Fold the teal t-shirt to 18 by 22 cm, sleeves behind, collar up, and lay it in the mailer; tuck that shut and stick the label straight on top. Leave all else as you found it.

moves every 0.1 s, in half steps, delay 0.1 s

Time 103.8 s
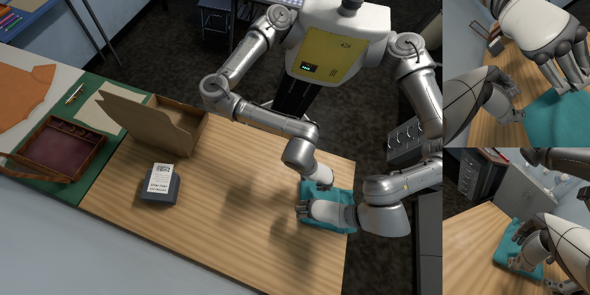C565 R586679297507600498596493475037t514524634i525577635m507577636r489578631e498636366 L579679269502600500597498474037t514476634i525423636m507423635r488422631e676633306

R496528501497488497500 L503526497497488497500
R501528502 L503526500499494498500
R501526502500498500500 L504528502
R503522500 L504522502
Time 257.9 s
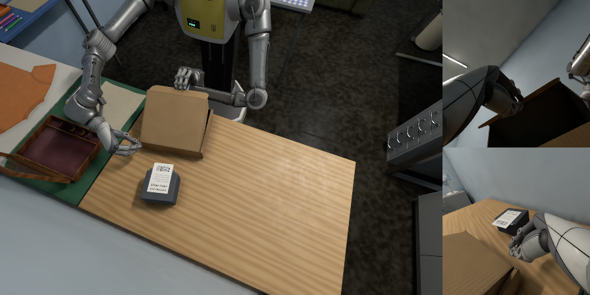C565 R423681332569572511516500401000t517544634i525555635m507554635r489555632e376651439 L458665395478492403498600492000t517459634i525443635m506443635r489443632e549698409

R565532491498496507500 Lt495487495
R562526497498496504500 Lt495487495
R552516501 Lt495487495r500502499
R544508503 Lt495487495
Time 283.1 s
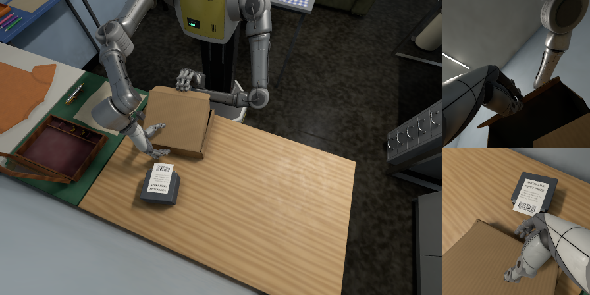C565 R446676340550568553500561421087t510499634i525603635m506603635r489603631e403628422 L459667395478488403497599488000t517458634i525443635m507441635r489443631e552701413

hold
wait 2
R498498507
hold
R497498505
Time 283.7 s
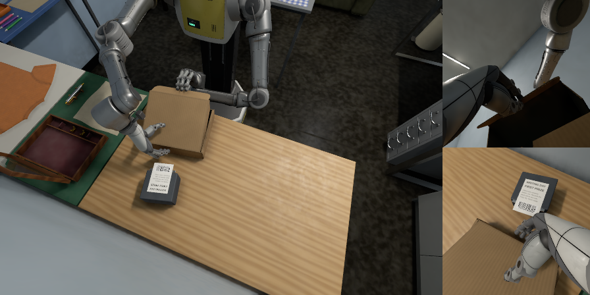C565 R446676340550568553500561421087t510499634i525603635m506603635r489603631e403628422 L459667395478488403497599488000t517458634i525443635m507441635r489443631e552701413

hold
hold
R502502506
R505504506498500501500
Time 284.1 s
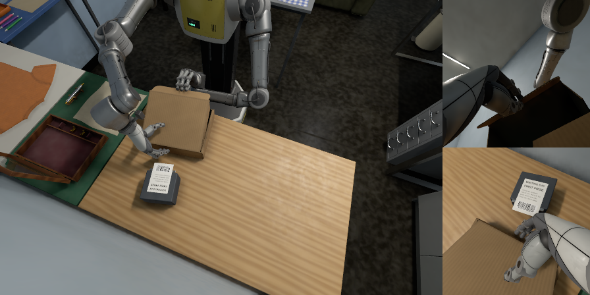C565 R446676341550568553500561421087t510499634i525603635m506603635r489603631e402628422 L459667395478488403497599488000t517458634i525443635m507441635r489443631e552701413

R505508506
R506510508497500500500
R505510509
R502508509497500500500
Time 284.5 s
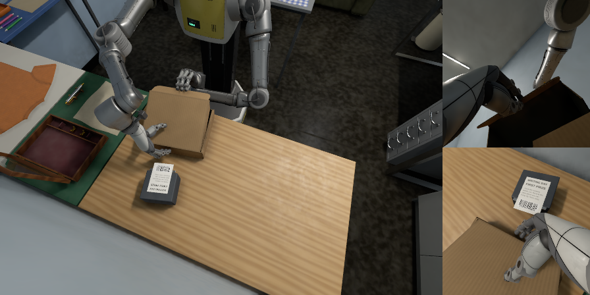C565 R447678341550569552500560420087t510499634i525603635m506603635r489603631e400630423 L459667395478488403497599488000t517458634i525443635m507441635r489443631e552701413

R502504509
R501502507
R501502504
R501500504
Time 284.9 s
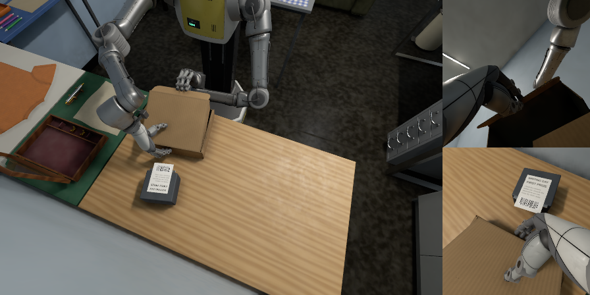C565 R447679342550570551500560420087t510499634i525603635m506603635r489603631e398631423 L459667395478488403497599488000t517458634i525443635m507441635r489443631e552701413

L500500500
R499498506 L500502500
L500504500499498498500
L500504500
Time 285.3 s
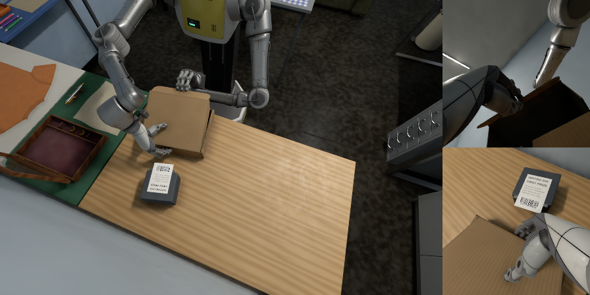C565 R447680343550570551500560420087t510499634i525603635m506603635r489603631e397631424 L459667395478488403497599488000t517458634i525442635m507441635r489443631e552701413

L500504500500498500500
R501500504497500500500 L499506498
L499506498
L499504498502500499500
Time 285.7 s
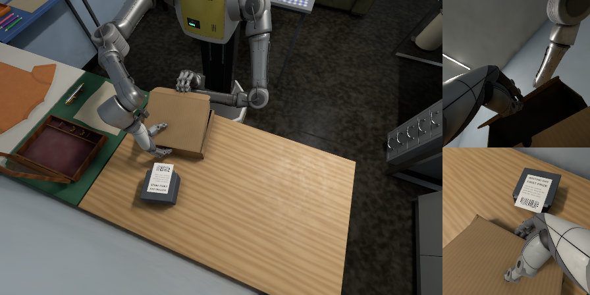C565 R448680343550570551500559419088t510499634i525603635m506603635r489603631e397632424 L459669395479487403497599487000t517458634i525442635m507441635r489443631e552701414

L499506498t502487495m500503499
Rm500498501 L500508497504500499500t501490497i499506498m500502499r499500500
Rr500499500 L499508496507500499500t500496499i500502499m500501500r499500500
R501498504500500500500 L499508496509500498500t500500499i500499500m500499500r500499500
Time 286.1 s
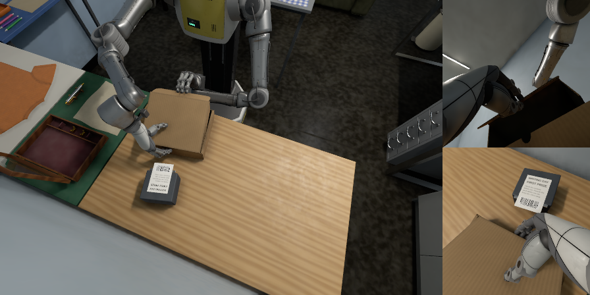C565 R447680343550570550500558419088t510499634i525603635m506604635r489604631e396632424 L459670395479489403498599489001t517459634i525442635m507441635r488442631e552702414

R501500504 L499510496510500497500t500500499
R501500504500500500500m500497500 L497508497512500496500t500498499m500501500r501500500
L499506498513500497500m500501500r500499500
R501500504499500498500m500497500 L499508498516500497500t500498499i500498499m500499499r500497500
